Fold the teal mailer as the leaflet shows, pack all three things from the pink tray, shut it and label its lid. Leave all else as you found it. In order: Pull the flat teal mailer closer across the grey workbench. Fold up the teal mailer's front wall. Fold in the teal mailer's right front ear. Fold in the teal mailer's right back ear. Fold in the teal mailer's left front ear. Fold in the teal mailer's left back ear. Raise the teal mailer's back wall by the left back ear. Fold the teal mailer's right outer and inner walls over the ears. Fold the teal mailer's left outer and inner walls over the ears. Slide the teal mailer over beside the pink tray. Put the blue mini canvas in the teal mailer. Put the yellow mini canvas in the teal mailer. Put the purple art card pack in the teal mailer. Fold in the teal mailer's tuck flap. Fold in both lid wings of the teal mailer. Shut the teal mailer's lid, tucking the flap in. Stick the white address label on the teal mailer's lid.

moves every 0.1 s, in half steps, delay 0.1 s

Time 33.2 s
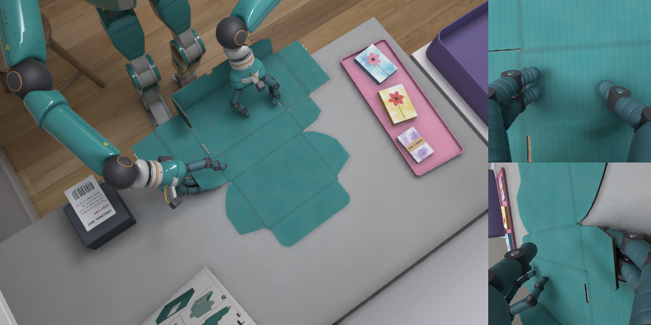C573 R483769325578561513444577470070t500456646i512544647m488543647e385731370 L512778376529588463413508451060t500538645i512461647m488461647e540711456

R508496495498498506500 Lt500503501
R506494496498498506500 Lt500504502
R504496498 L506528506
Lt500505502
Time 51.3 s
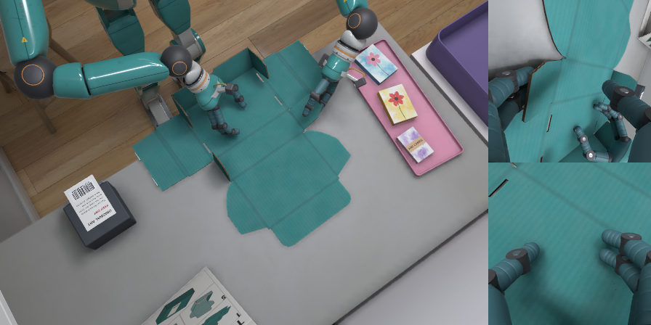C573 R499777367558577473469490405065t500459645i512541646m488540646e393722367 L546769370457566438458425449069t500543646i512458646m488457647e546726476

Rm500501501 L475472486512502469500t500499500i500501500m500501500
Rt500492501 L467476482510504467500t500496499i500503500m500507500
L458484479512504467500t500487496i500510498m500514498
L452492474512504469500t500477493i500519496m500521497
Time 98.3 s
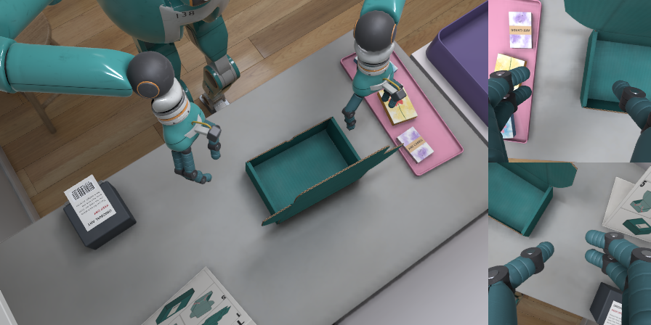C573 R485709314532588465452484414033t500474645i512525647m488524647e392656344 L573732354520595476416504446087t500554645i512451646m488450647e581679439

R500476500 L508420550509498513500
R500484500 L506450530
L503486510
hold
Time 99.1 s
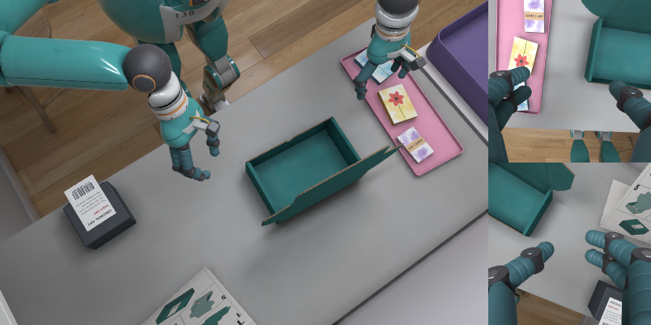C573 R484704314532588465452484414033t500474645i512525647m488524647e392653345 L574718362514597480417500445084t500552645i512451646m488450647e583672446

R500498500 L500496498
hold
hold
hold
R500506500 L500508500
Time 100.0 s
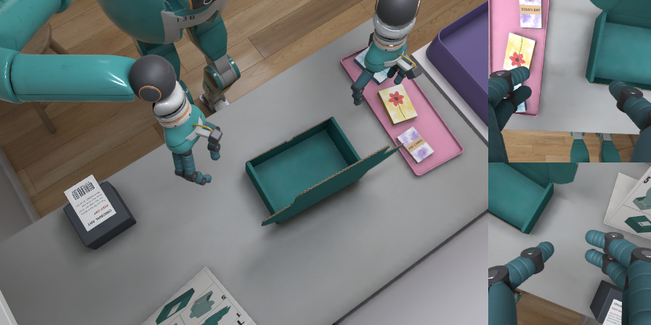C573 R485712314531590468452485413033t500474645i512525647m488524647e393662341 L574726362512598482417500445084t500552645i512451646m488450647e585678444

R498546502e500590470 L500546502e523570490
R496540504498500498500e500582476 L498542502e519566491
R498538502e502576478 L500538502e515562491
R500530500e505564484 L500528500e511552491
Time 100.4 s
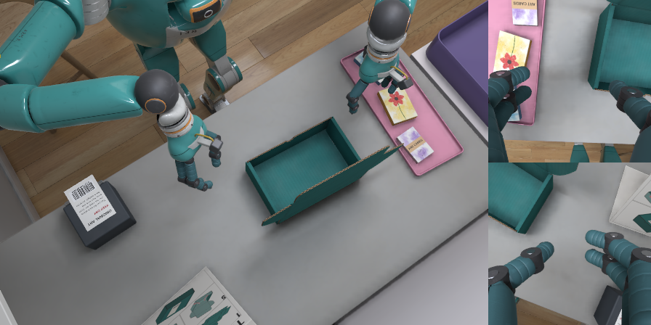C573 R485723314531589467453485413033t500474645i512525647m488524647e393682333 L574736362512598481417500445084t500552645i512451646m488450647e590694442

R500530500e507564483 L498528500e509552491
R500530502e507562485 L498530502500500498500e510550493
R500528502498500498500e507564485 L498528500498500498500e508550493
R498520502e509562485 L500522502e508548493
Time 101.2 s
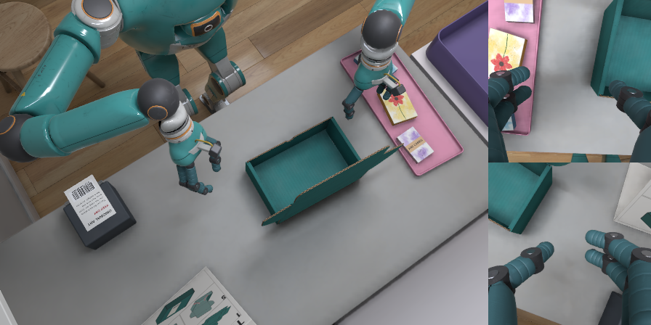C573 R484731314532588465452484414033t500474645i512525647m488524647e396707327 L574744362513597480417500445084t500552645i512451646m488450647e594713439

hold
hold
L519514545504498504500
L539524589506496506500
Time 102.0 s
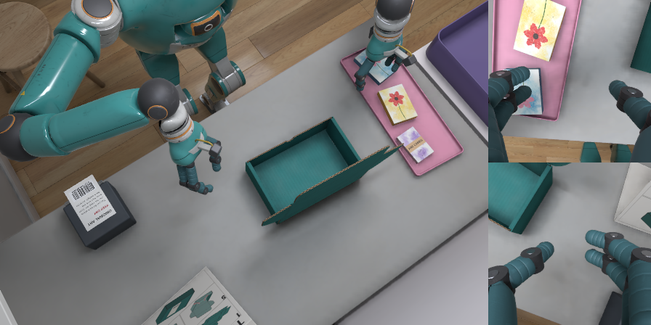C573 R484731314532588466452484414033t500474645i512525647m488524647e396707327 L585750386511598484419499441084t500552645i512451646m488450647e599713461

L546524603506496504500
L543522595506496504500
L526514558
L507506517
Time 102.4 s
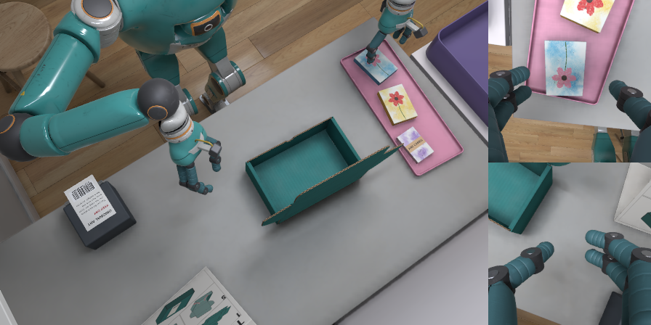C573 R484731314532588466452484414033t500474645i512525647m488524647e396707327 L594755407509599489422500438084t500552645i512451646m488450647e596707486

L500502500
hold
L500506500
L500538498504498504500
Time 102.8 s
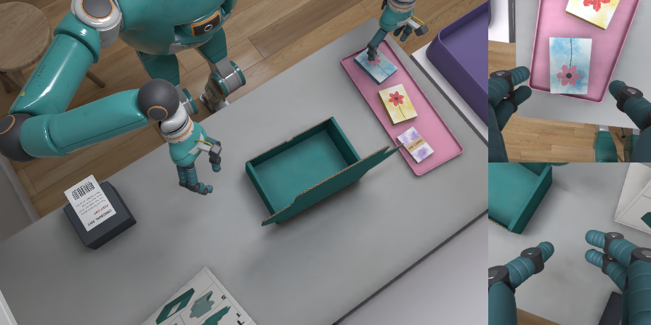C573 R484731314532588466452484414033t500474645i512525647m488524647e396707327 L594756408508599489421500438084t500552645i512451646m488450647e595705488

L500574498509500507500
L500586496508500505500
L500580496504500504500
L500560498502500502500
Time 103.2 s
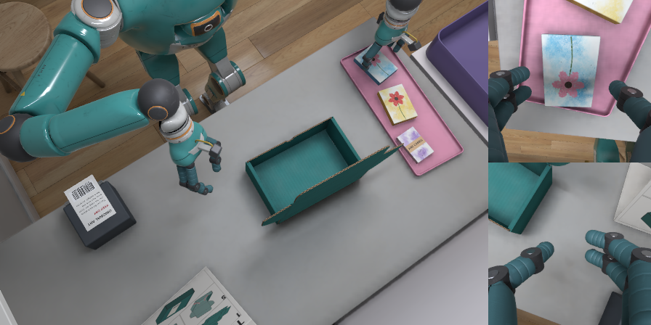C573 R484731314532588466452484414033t500474645i512525647m488524647e396707327 L593771407504600495422500438084t500552645i512451646m488450647e597710486

L502536500
L502518500
L500506498
hold
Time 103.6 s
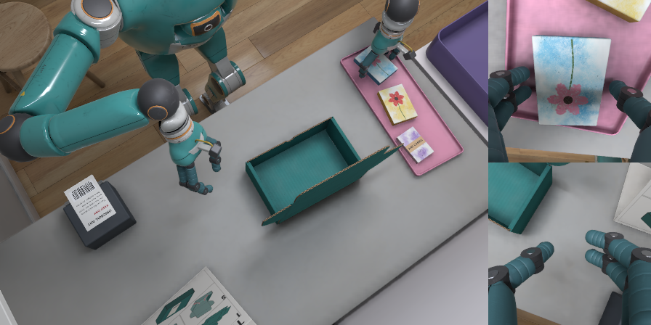C573 R484731314532588466452484414033t500474645i512525647m488524647e396707327 L594778407504600495422500438084t500552645i512451646m488450647e598714485

hold
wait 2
Lt500496500i500506500m500504500
hold
Lm500504500
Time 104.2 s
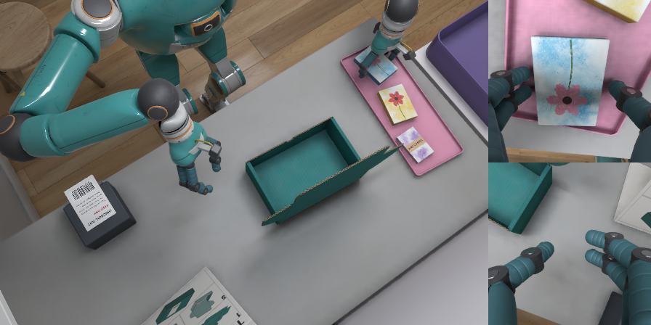C573 R484731314532588466452484414033t500474645i512525647m488524647e396707327 L594778407504600495422500438081t500550645i512453646m488451647e598714484

Lt500497500i500505500m500505500
Li500505500m500505500
Lt500497500i500505500m500505500
Lt500497500i500505500m500505500
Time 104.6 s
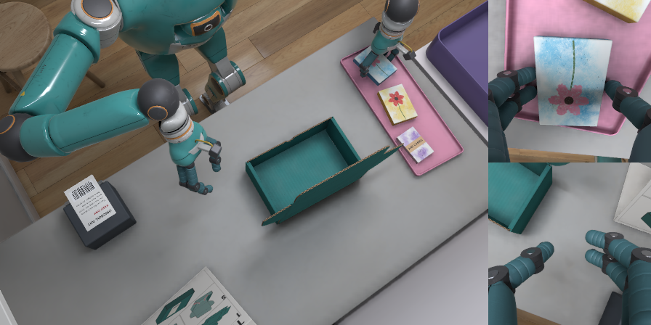C573 R484731314532588466452484414033t500474645i512525647m488524647e396707327 L594778407504600495422500438072t500547645i512459646m488457647e598714484

Lt500496500i500505500m500505500
Lt500500501i500500501m500505500
Lm500505500
Lt500496500i500502500m500502500
Lt500491499i500506499m500504499
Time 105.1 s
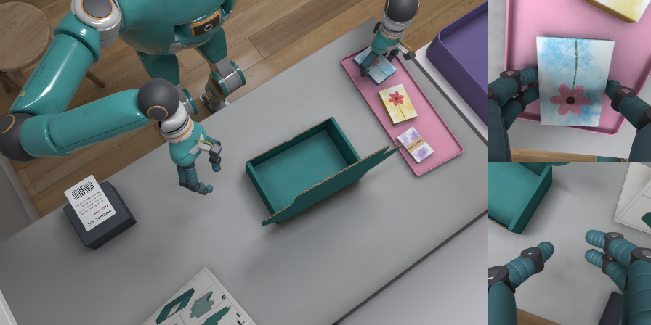C573 R484731314532588466452484414033t500474645i512525647m488524647e396707327 L594778407504600495422500438069t500546646i512460647m488461647e598714484

Lt500487499i500509499m500506499
Lm500507499
Li500509499m500508499
Lt500489499
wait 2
L496454494
L489414483498502500500e499476484
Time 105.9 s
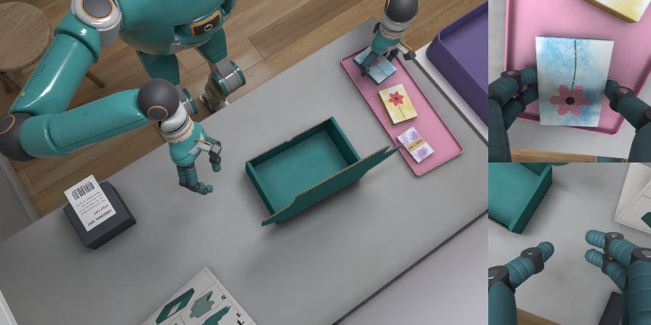C573 R484731314532588466452484414033t500474645i512525647m488524647e396707327 L594778407504600495422500438065t500544646i512461647m488461647e598714484

L471416456498504498500
L455438431498506498500
L448452418498506498500
L446460416496506498500
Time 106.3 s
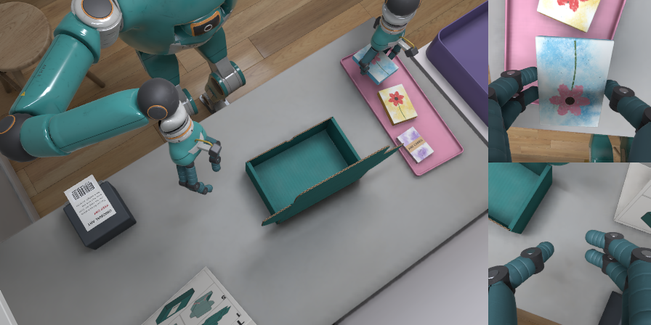C573 R484731314532588466452484414033t500474645i512525647m488524647e396707327 L588761398505600493420500440065t500544646i512461647m488461647e599713475

L445464412496506498500
L447470412496506498500
L449480408496506498500e479492403
L455488403496506496500e471482406
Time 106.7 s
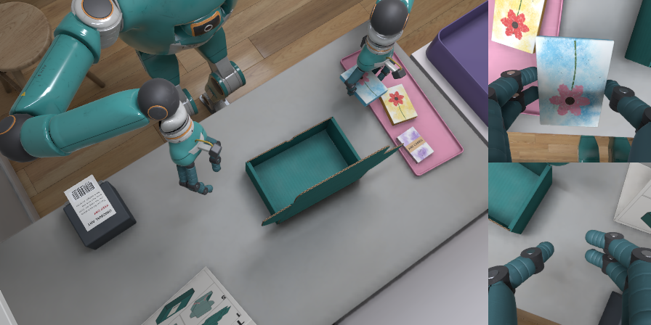C573 R484731314532588466452484414033t500474645i512525647m488524647e396707327 L576753378506599490417499444065t500544646i512461647m488461647e598716451

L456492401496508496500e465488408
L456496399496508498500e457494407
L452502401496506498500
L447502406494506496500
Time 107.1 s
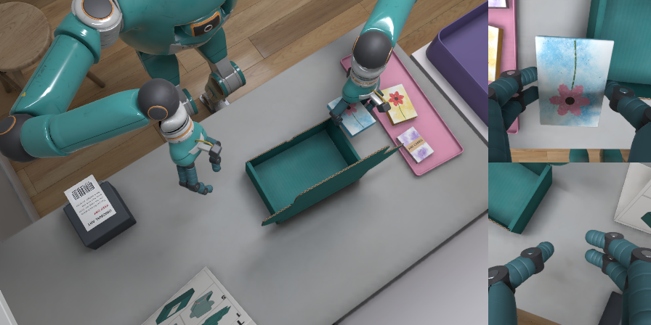C573 R484731314532588466452484414033t500474645i512525647m488524647e396707327 L566751357507599488414500449065t500544646i512461647m488461647e590714430

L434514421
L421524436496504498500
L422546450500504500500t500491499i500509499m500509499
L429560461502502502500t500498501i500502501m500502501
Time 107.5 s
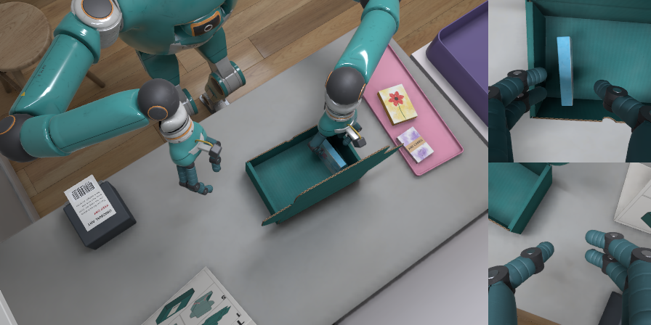C573 R484731314532588466452484414033t500474645i512525647m488524647e396707327 L552754339508599485412500452048t500534645i512469646m488468646e578714413

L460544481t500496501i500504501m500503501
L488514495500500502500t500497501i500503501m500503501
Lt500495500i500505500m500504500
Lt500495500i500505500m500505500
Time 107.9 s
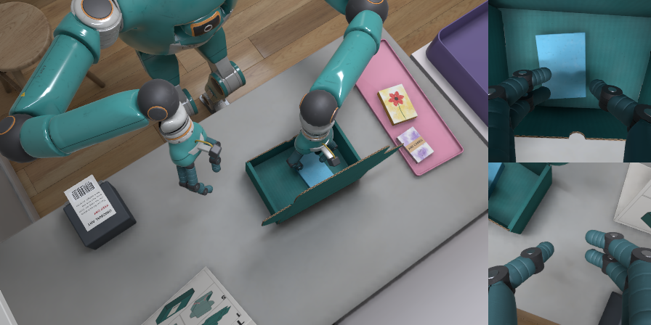C573 R484731314532588466452484414033t500474645i512525647m488524647e396707327 L543762333507599486412500452039t500529646i512474647m488472647e572718407

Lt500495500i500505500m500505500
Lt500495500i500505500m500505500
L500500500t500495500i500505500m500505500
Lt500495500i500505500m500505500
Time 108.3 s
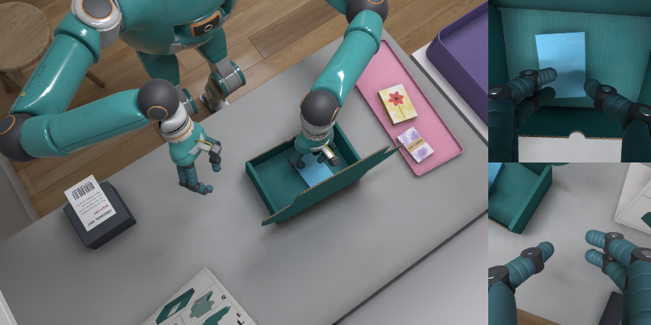C573 R484731314532588466452484414033t500474645i512525647m488524647e396707327 L542762333507599486412500452028t500523645i512479647m488478647e572718407

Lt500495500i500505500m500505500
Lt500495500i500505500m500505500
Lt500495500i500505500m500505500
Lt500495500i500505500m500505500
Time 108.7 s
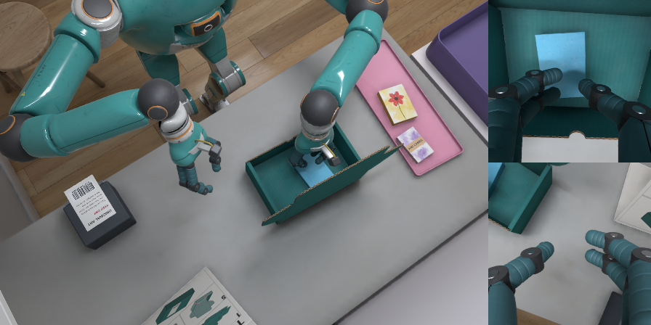C573 R484731314532588466452484414033t500474645i512525647m488524647e396707327 L542762333507599486412500452016t500517645i512485647m488483647e572718407

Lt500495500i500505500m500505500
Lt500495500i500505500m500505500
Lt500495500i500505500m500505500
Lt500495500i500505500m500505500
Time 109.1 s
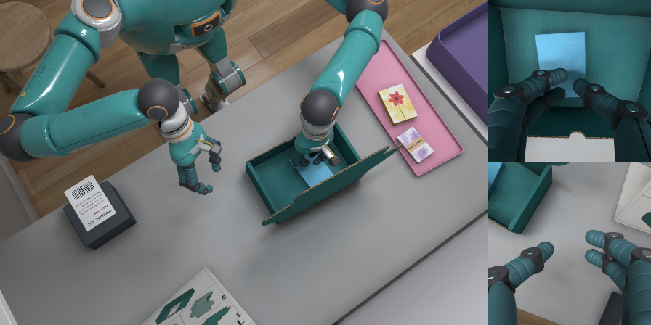C573 R484731314532588466452484414033t500474645i512525647m488524647e396707327 L542762333507599486412500452004t500511645i512491647m488489647e572718407

R502500502502498498500t500493500i500507500m500507500 Lt500508500i500492500m500493500
R506500504507496489500t500484500i500515500m500516500 L500504500500498500500t500518500i500482500m500483500
R510502505513494483500t500477500i500523500m500523500 L502506500t500525500i500474500m500475500
R512504505515492481500t500474500i500526500m500526500 L502508500502498500500t500527500i500471500m500472500
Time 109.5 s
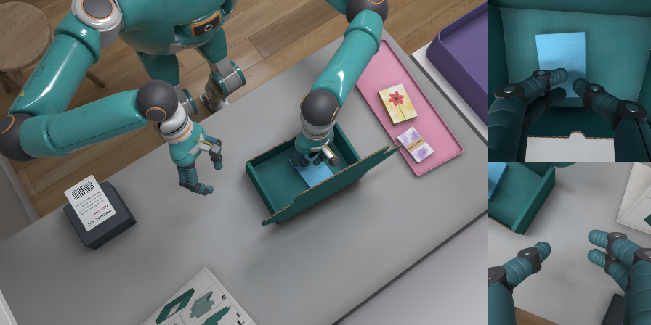C573 R485731315536588468453488413045t500468645i512530647m488530647e395707328 L543763333507599486412500452012t500516646i512487647m488486647e572718407

R515504507517490481500t500472500i500528500m500528500 L502506502t500527500i500471500m500472500
R513504507517490481500t500482500i500521499m500521499 L500506502500498500500t500520500i500479500m500479500
R513502507514492479500t500486499i500513499m500513499 L502506502500498500500i500487499
R513502507515492481500 L502508500
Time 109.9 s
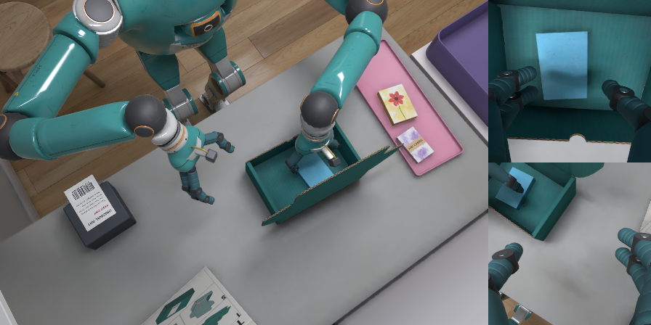C573 R488732316550585482459505409108t500437646i512562647m488562647e390710329 L543764334507599487413500451076t500547646i512454647m488454647e572719407

R512504505515492481500t500496500m500502500 L502508500500498500500
R514506505515492481500t500500501 L500506500500496500500
R515506507515492481500t500501500 L500506500
R513504507515492481500 L502506502502498502500
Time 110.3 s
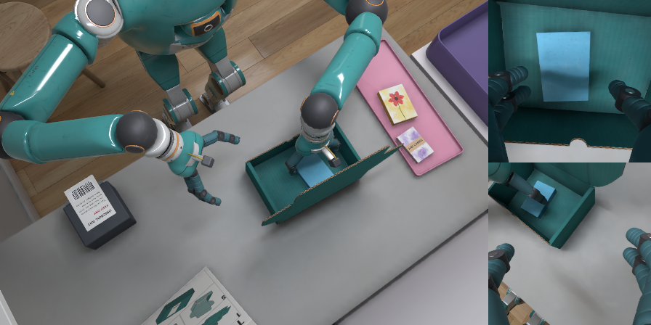C573 R492733318563578494466520408119t500431646i512567646m488567647e385713331 L543766334507599487414500449085t500551646i512449646m488449647e572720407

R513504507515492481500 L502506502
R515504507514490479500 L502506500500498500500
R515504507517490481500 L500506500
R513504507515492481500e494518502 L500506500500498500500
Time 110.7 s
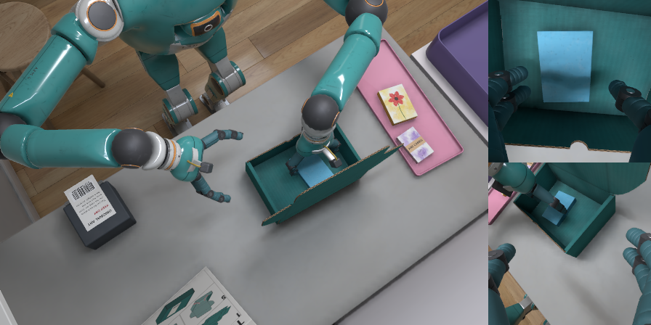C573 R495733320574567507476535409118t500432645i512567646m488567647e383717332 L543767334507599488415500448086t500552646i512449646m488449647e572720407

R513504507515492481500e494518502 L502506502
R512504505515492481500 L502508502502498500500
R514504505515492481500 L502508500502498500500
R514506505515492481500 L500506500500498500500
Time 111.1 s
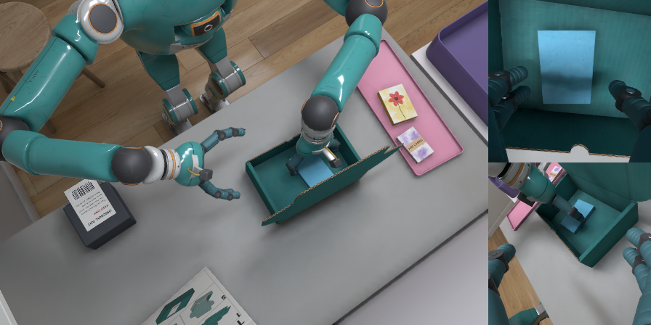C573 R498734322581555519488548413118t500432645i512567646m488567647e382722332 L544768334507599489415500447086t500552646i512449646m488449647e572721407

R515504507514492479500 L500506502500498500500
R515504507515492481500 L502506502500498502500
R515506507515492481500 L502506500500498502500
R515506507515492481500 L502506500502498500500
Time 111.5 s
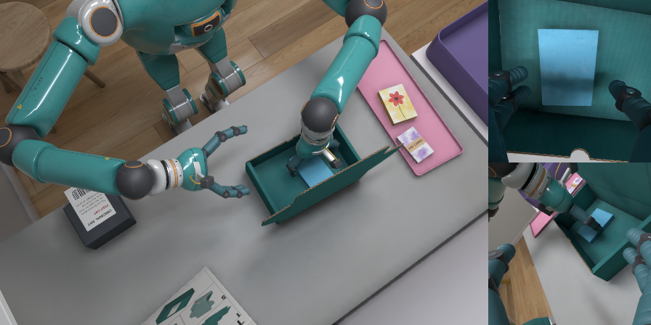C573 R501735323587540529501558418118t500432645i512567646m488567647e383731332 L544770335507599489416500446086t500552646i512449646m488449647e573722407

R515506507515492481500 L502512500502498500500
R515504507515490481500 L502522500502498502500
R515504507515492481500 L502528498
R515506507515492481500 L500522498502500502500
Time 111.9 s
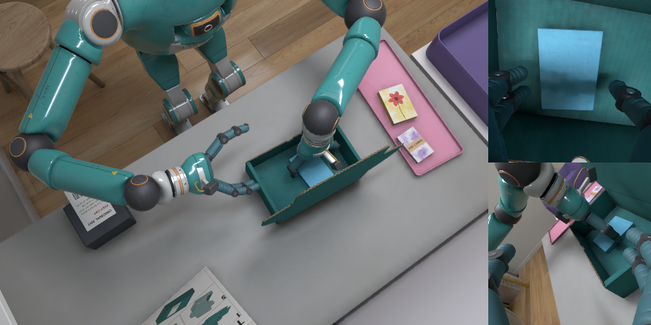C573 R505735325589523539516565426118t500432645i512567646m488567647e387742332 L544773335506599491417500444086t500552646i512449646m488449647e572724407

R515506507515492481500 L500516500
R515506507515492481500 L500514500502500502500
R513504507513492483500 L502512498
R508502503507496491500 L500506498
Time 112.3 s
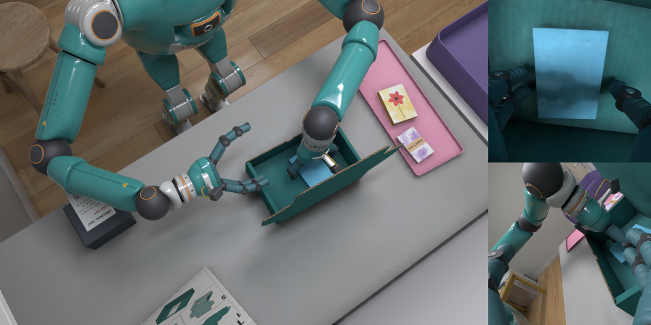C573 R508736327589505546530570435118t500432645i512567646m488567647e392754333 L544777334505600492417500444086t500552646i512449646m488449647e572726407

L500502500
hold
R500500500500500500500
Lt500494499i500505500m500504499
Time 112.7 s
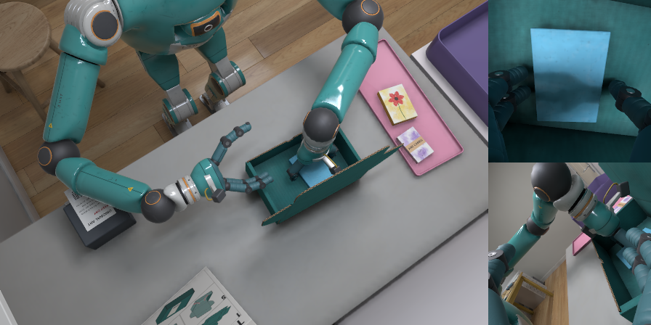C573 R509736328588500548534571438118t500432645i512567646m488567647e394757334 L544778334505600492417500444086t500552646i512449646m488449647e572726407

hold
Lt500495500i500505500m500504500
Li500505500m500505500
Li500505500m500506500
Li500505500m500505500
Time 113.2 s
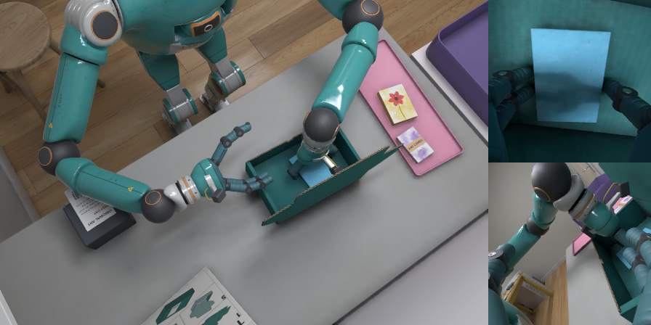C573 R509736328588500548534571438118t500432645i512567646m488567647e395757334 L544778334505600492417500444075t500546645i512454646m488454647e572726407

Lt500498500i500505500m500505500
Lt500497500i500505500m500505500
Lt500496500i500505500m500505500
Lt500500499i500501500m500501500
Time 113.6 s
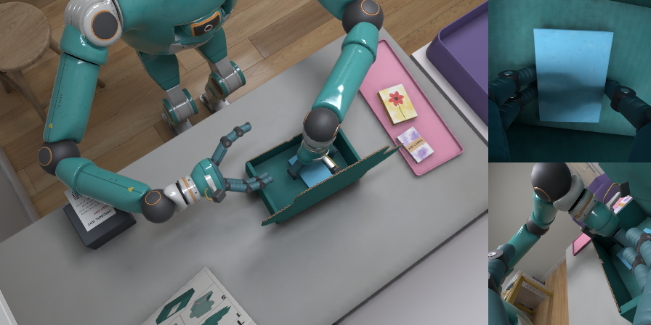C573 R509736328588500548534571438118t500432645i512567646m488567647e395757334 L545778334505600492417500444068t500545646i512460646m488460646e572726407

Lt500496500i500503500m500503500
Lt500491499i500506499m500506499
Lt500487499i500508499m500508499
hold
Lt500487499i500510499m500510499
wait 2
L498458502494500498500
L496416506488498499500
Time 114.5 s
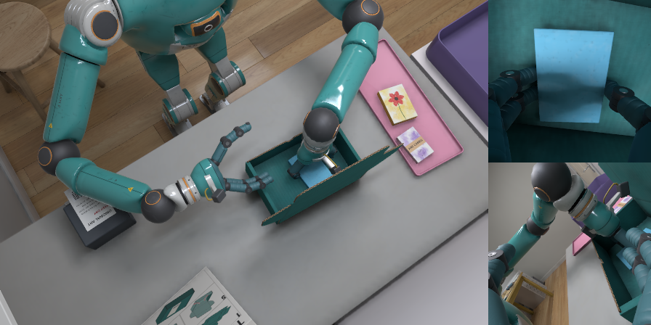C573 R509736327588500548534571438118t500432645i512567646m488567647e394757334 L545778334505600492417500444065t500543645i512461646m488461646e572726407

L497400508483492513500
L497414508482488531500
L497432508485486545500
L495450510488484553500
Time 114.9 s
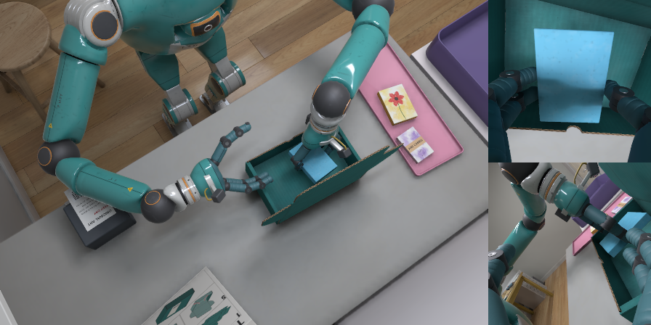C573 R509736327588500548534571438118t500432645i512567646m488567647e394757334 L543759335495598481421485441065t500543645i512461646m488461646e577720412

L495462510490484555500
L495470510492486555500
L495478510494488555500
L495482510494486555500
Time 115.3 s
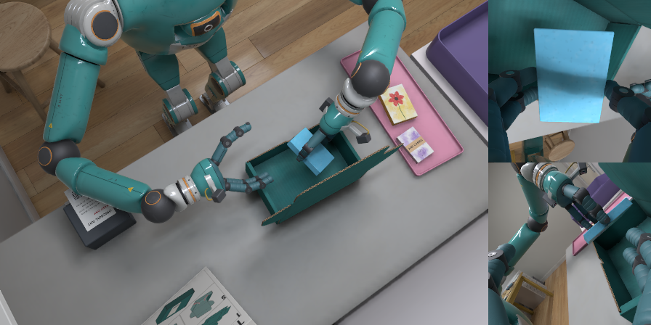C573 R509736328588500548534571438118t500432645i512567646m488567647e394757334 L541749337460587471442451435065t500543645i512461646m488461646e585725421

L495482510494486555500
R502500502 L493484511494488557500
R517502507 L493486511496488556500
R533504512 L493486513496486554500
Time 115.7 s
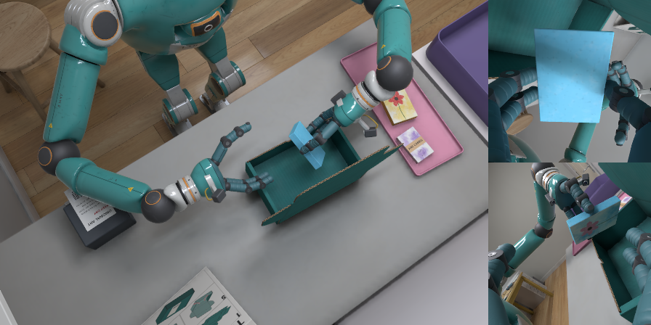C573 R509736328588500548534571438118t500432645i512567646m488567647e395757334 L539745340432562462474430433065t500543645i512461646m488461646e589737430

R543504515 L493488511494486555500
R547508514 L495490508494486557500
R547510514e532502494 L494490506496488554500
R547512513 L494492504496488550500
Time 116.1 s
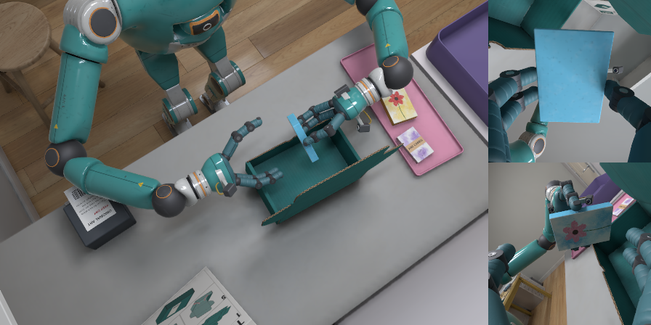C573 R516736331588501547533570437118t500432645i512567646m488567647e400757333 L536740343417528452513425435065t500543645i512461646m488461646e588752439

R533508508 L498496500498492532500
hold
R504504494500500500500 L504504494
hold
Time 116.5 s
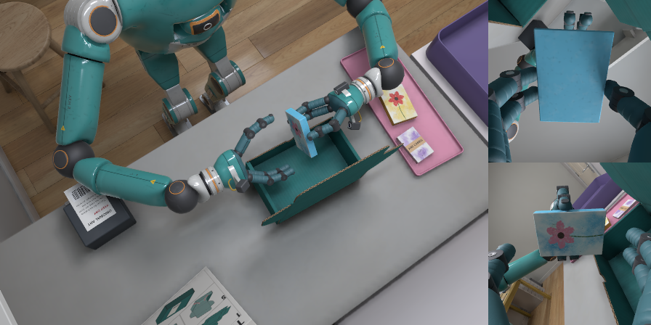C573 R521737332588501547533570437118t500432645i512567646m488567647e404757332 L535738344416506446534430438065t500543645i512461646m488461646e585761444

hold
hold
hold
R502504494 L502504494
Re496490496
